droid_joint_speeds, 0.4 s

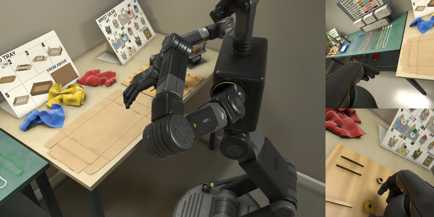R joints 43 70 -59 112 34 -74 82, 446 -402 55, 0 0 -100, 82 -58 0, 26, tips 15 18 124, 15 75 125, 6 43 74, -10 40 66, -22 39 60. L joints 138 64 -86 140 -78 107 -87, 277 240 387, 0 0 -100, -94 -34 0, 96, tips 15 12 123, 21 -106 124, 4 -106 125, -13 -107 122, -28 -104 102. Torso joints 325. Base. Camera -34 1056 1069, 23 -74 -64, -96 -27 -3

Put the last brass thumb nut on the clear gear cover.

[-0.09, -0.05, -0.07, -0.10, -0.12, 0.13, 0.05, 0.73, 0.000, 0.000, 0.000, 0.000, 0.000, 0.000, 0.000, 0.000, 0.000, 0.000, 0.000, 0.000, 0.000, 0.000, 0.000, 0.00, 0.00, 0.00, 0.00, 0.00, 0.00, 0.00, 0.00, 0.000, 0.000, 0.000, 0.000, 0.000, 0.000, 0.000, 0.000, 0.000, 0.000, 0.000, 0.000, 0.000, 0.000, 0.000, 0.000, 0.000, 0.000, 0.000]
